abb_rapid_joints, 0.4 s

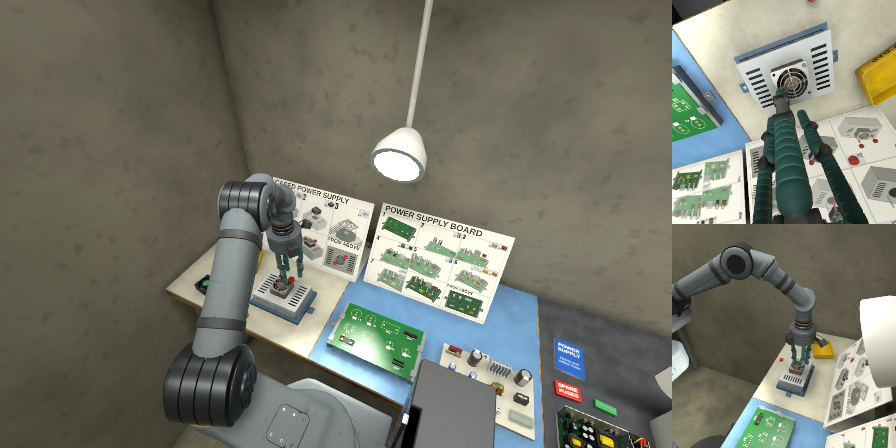R joints 0 70 57 75 -15 56 162, 376 -427 125, -1 0 -100, 92 40 -1, 44. Torso joints 865. Base. Camera -25 92 888, 32 -69 -65, -91 -42 0
MoveAbsJ [-0.4,69.8,56.7,75.3,-15.4,55.9,162.4], vmax, fine, tool0;
g_MoveTo 44.1;
Set_torso [864.7];
Set_base [0.0,0.0,0.0];

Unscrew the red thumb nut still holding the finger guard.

MoveAbsJ [-0.5,70.2,57.6,75.3,-14.4,54.8,161.8], vmax, fine, tool0;
Set_base [-0.1,0.0,0.0];
